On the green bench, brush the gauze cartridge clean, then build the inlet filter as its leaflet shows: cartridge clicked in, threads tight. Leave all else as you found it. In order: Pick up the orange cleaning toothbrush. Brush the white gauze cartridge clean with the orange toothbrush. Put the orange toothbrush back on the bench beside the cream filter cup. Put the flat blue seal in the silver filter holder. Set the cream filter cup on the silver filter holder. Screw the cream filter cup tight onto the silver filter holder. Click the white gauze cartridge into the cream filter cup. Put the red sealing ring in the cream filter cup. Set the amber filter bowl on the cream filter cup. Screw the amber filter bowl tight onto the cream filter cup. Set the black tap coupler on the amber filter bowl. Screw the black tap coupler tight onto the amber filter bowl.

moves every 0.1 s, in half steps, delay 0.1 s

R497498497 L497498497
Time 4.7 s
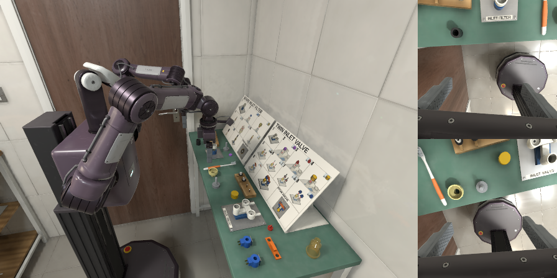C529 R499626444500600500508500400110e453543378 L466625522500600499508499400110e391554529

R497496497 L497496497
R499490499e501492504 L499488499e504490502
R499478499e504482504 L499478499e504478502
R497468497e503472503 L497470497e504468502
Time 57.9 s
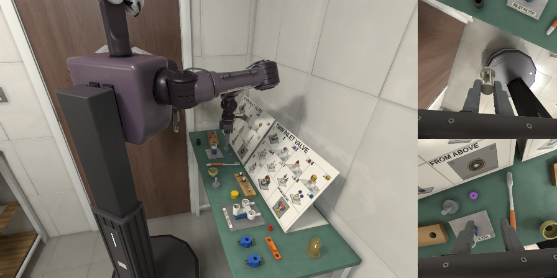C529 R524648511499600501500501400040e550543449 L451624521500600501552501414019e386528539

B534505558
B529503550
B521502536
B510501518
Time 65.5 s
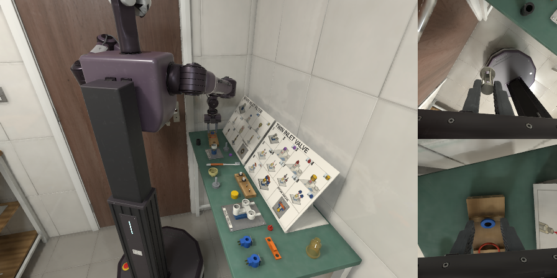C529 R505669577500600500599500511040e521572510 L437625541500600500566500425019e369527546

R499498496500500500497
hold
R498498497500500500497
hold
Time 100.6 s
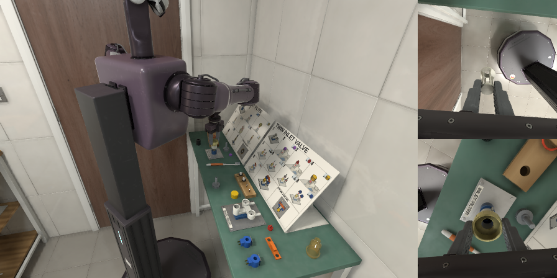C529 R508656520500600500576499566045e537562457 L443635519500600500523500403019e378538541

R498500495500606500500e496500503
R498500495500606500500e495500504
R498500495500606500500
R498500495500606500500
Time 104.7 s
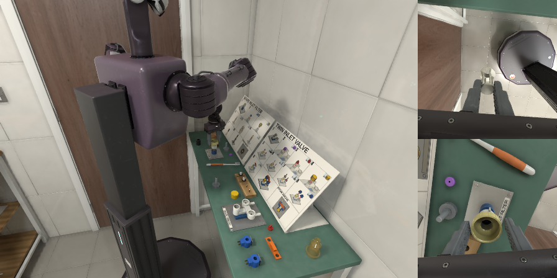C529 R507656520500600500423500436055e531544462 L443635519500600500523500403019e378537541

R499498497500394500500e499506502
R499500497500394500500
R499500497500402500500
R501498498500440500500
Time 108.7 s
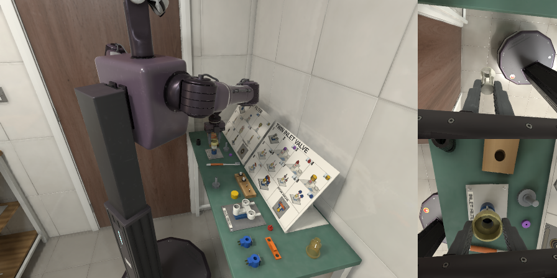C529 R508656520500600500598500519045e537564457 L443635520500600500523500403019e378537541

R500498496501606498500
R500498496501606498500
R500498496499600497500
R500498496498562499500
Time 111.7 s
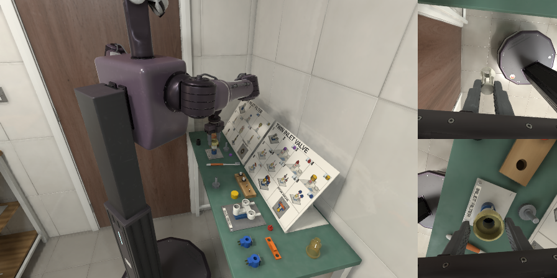C529 R507657519500600500571500571055e537557458 L443635519500600500523500403019e378538541

R501498498500394500500
R499498497500394500500
R500498496502396501500
R500498496502396501500e486468509
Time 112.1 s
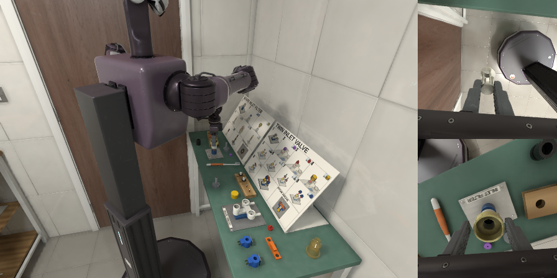C529 R507656520500600499497501600055e534550461 L443635519500600500523500403019e378537541

R501498498500396500500
R501498498500396500500e486482509
R499498497500394500500e498496504
R500498496500396500500e500510500
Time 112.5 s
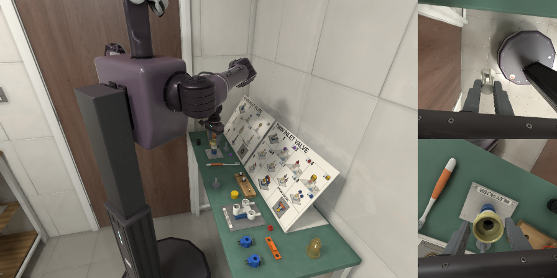C529 R507656520500600500426501567055e531544462 L442634520500600500523500403019e378538541

R502498496500396500500e502506501
R502498496500394500500e496500503
R499498497500394500500e494500503
R499500497500396500500e496502503
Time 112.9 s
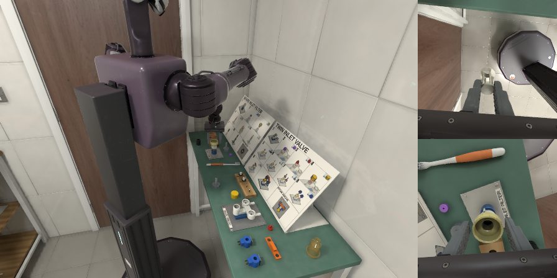C529 R508656519501600500400501493055e532544462 L443635519500600500523500403019e379537541

R499498497499396502500e496502503
R500498496499396502500e499502502
R500500496500396500500e496502503
R501498498500394500500e496504503
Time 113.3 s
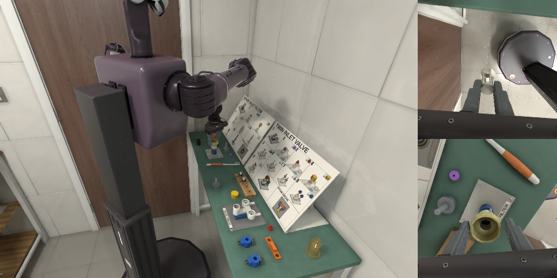C529 R507656519500600500436500423055e532544462 L443634519500600500523500403019e378537541

R499498497500394500500e499502502
R501498498500396500500
R502498496500420500500e485488508
R500498496500462500500
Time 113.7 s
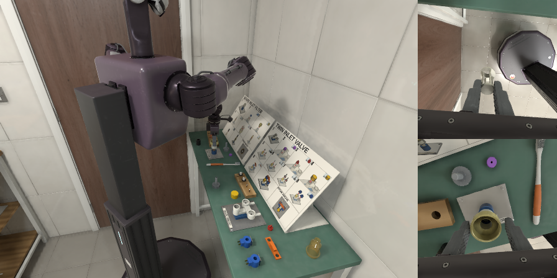C529 R508657520501600500509500400055e531543463 L443635519500600500523500403019e378537541

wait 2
R499498497500500500460
R499498497500500500460
R499500497500500500460
R502500496
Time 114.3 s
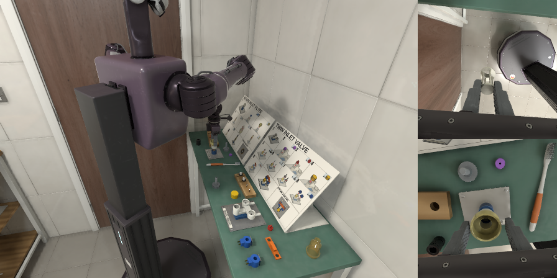C529 R507656520501600500519500402055e530542463 L443635519500600500523500403019e378537541

hold
R502498492500502500460
R502498492500502500490
R502498492500500500490
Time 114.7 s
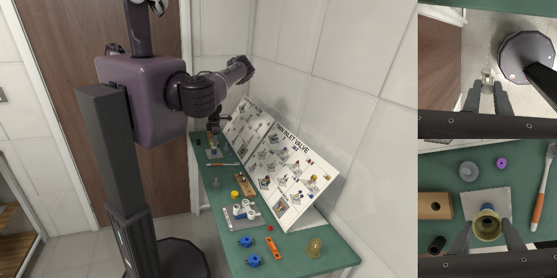C529 R507657520500600500518500402045e530542463 L442635520500600500523500403019e378537541

R502498492500508500490
R502500492500522500500
R502500492500546500500
R502500492500578500500
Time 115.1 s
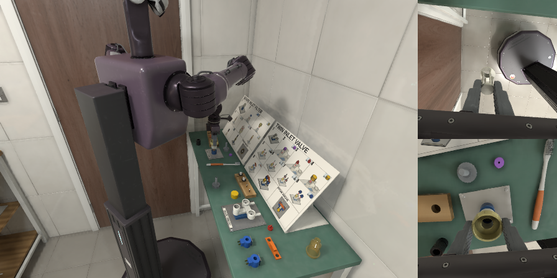C529 R507657520500600500511500401045e530542463 L442635520500600500523500403019e378537541

R502500492500596500500
R502500492500602500500
R502500492500604500500
R503500490500604500500
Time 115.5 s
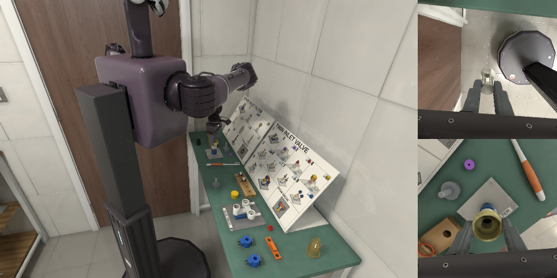C529 R507657520500600500448500415045e534548461 L443635520500600500523500403019e378537541

R501500489500602500500
R501500489500602500500
R501500489500602500500
R501500489500602500500
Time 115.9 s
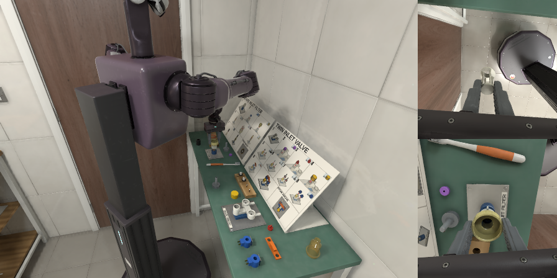C529 R507657520500600500403500476045e536555459 L443635520500600500523500403019e378537541

R499500488500604500500
R499500488498604499500
R498500490498602499500
R498500490498602499500e493510501
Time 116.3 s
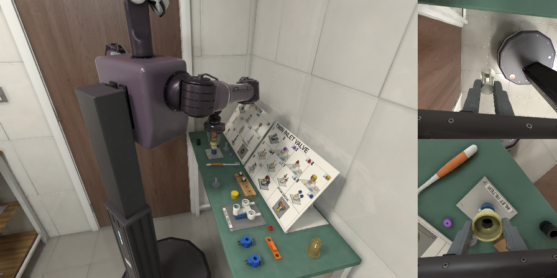C529 R508657520500600500414500552045e537562457 L443635520500600500523500403019e378537541

R498500490500602500500e495500504
R498500490500602500500e495502504
R498500490499602502500e496502503
R498500492500602500500e495504502
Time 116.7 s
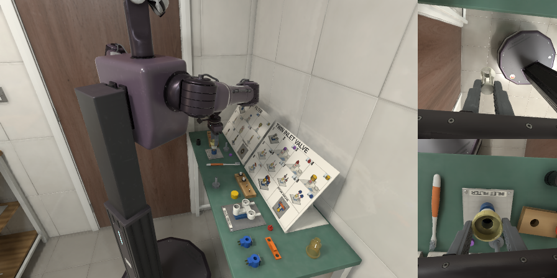C529 R508657520501600500475500597045e537563457 L443635520500600500523500403019e378537541

R498498492500602500500e497504501
R498498492500602500500e496504503
R498498492500602500500e496500503
R497498494500602500500e495502502
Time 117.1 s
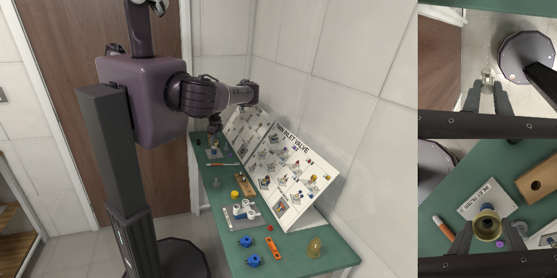C529 R508657520501600500550500587045e537564457 L443635520500600500523500403019e378538541

R497498494500592500500e497496501
R498498495500576500500
R498498495500566500500e498504499
R498498495500562500500e497496501
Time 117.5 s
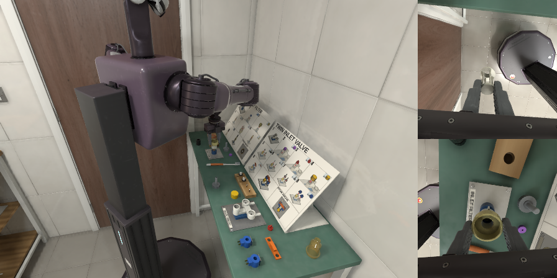C529 R508657520501600500592500539046e537563457 L443635519500600500523500403019e378538541

R498498495500558500500
R498498495500558500500
R499498497500558500500e496508500
R499498497502552501500
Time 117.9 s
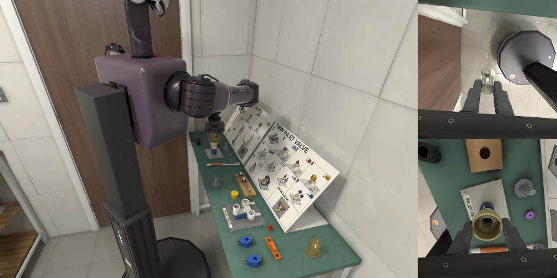C529 R508657519501600499600499501046e537564457 L443635520500600500523500403019e378537541

R499498497502540501500e498496504
R499498497500526500500
R501498498500516500500
hold
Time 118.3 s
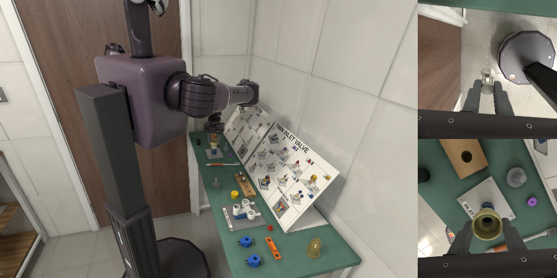C529 R507657519500600500597500474045e537563457 L443635519500600500523500403019e378537541

hold
hold
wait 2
R501498498
hold
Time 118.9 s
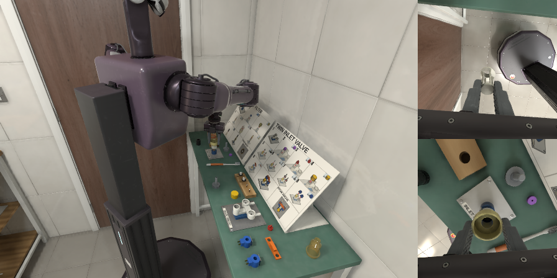C529 R507657519500600499596500471045e537564457 L443635519500600500523500403019e378537541

hold
R501498498500504500514
R501498498500504500512
hold
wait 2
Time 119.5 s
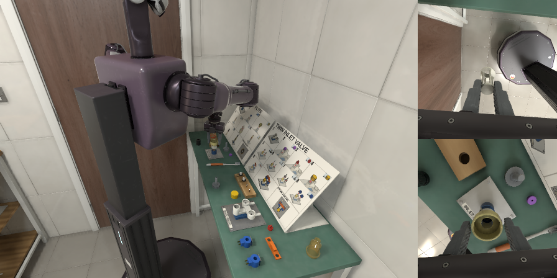C529 R508657520500600499595500470059e537564457 L443635519500600500523500403019e378537541

hold
hold
hold
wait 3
R502482496501492498497e501482503 L515498497
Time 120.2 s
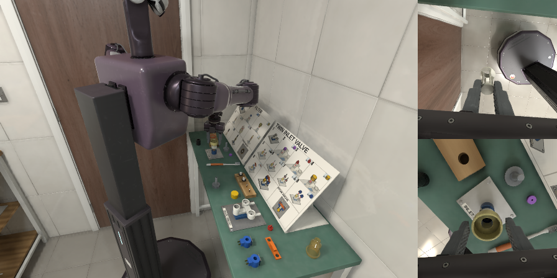C529 R507657520500600499595500470057e537564457 L443635519500600500523500403019e378537541

R503462490503482499500e510462503 L533496497
R513442466502468501507e533432486 L560496498
R529436438499458502500e548406469 L585494498
R540452413499454502500e558420447 L600492495
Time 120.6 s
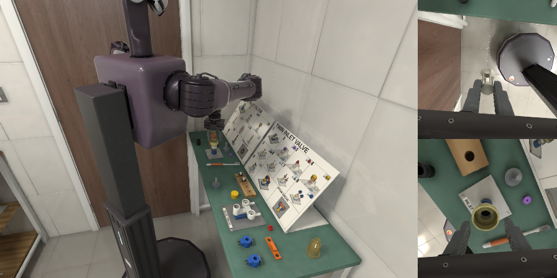C529 R508649517501600501599499483054e541555455 L450634520500600500523500403019e388534544

R544476392498452499500e562450431 L605492495
R546490384498450499500e561468419 L605492495500498500500
R545496386499450502500e557478410 L604492497
R544498388499450502500e552492403 L603492498
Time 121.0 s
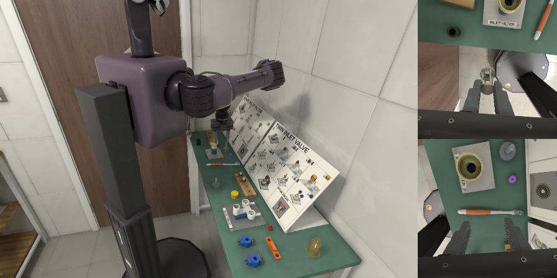C529 R518643495501600500598499520054e555541440 L473633519499600500524500403019e412531546

R546496389500450500500 L602492500501500498500
R546498389498450499500 L598494498
R546498389498450499500 L588494497
R546498389500452500500 L564494498
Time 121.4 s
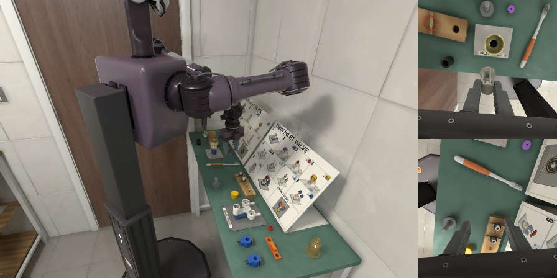C529 R528642471500600500583500556054e565539416 L496632519499600500524500403019e432532541

R543498389500452500500e506510365 L538496500
R543498389498450499500e492520362 L516496500
R545496390498450499500e475530353
R542498391498450499500e457538348
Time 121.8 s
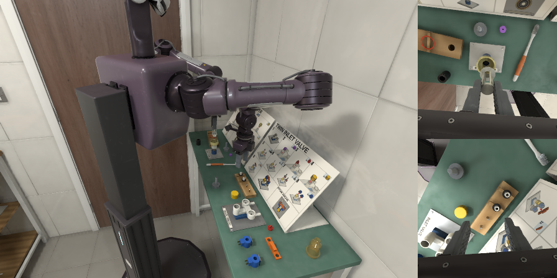C529 R539642446500600501557500582054e565541385 L507631518500600500524500403019e441533538

R542498391499450497500e435542354
R545498390501450498500e419540363
R545500390500450500500e408530385
R546498389498450499500e410504409
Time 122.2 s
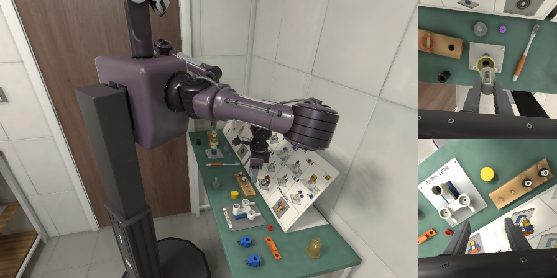C529 R548642422500600501522499598054e550550351 L506631518500600500524500403019e441533538

R543498389498450499500e417474431 Le503502499
R545498390499450497500e424460448
R547496391499448497500e431462459
R545496390500448500500e443474472
